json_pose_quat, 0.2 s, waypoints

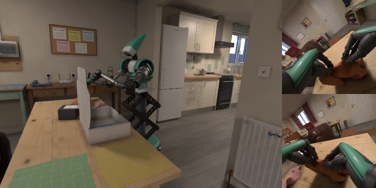R 609 17 919, 5 88 -46, 100 0 10, 2, tips 15 36 126, 22 52 126, 5 54 127, -13 49 122, -27 49 110. L 612 85 928, 30 0 -95, -95 0 -30, 0, tips 15 -37 125, 22 -49 125, 8 -50 126, -12 -47 122, -27 -49 109. Base. Camera 778 1510 1205, -46 -86 -21, -89 46 3
{"right": {"position": [0.609, 0.017, 0.919], "rotation": [0.335, -0.587, -0.623, -0.395], "gripper": 0.002, "thumb": [0.015, 0.036, 0.126], "index": [0.022, 0.052, 0.126], "middle": [0.005, 0.054, 0.127], "ring": [-0.013, 0.049, 0.122], "little": [-0.027, 0.049, 0.110]}, "left": {"position": [0.612, 0.085, 0.928], "rotation": [0.107, -0.698, 0.700, -0.108], "gripper": 0.000, "thumb": [0.015, -0.037, 0.125], "index": [0.022, -0.049, 0.125], "middle": [0.008, -0.050, 0.126], "ring": [-0.012, -0.047, 0.122], "little": [-0.027, -0.049, 0.109]}, "base": [0.000, 0.000, 0.000]}

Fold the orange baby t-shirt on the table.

{"right": {"position": [0.588, 0.016, 0.907], "rotation": [0.334, -0.583, -0.626, -0.396], "gripper": 0.000, "thumb": [0.021, 0.080, 0.103], "index": [0.018, 0.029, 0.115], "middle": [0.005, 0.040, 0.120], "ring": [-0.012, 0.047, 0.122]}, "left": {"position": [0.591, 0.085, 0.915], "rotation": [0.110, -0.698, 0.699, -0.110], "thumb": [0.021, -0.076, 0.104], "index": [0.019, -0.028, 0.115], "middle": [0.005, -0.039, 0.120], "ring": [-0.012, -0.048, 0.122], "little": [-0.027, -0.050, 0.109]}}
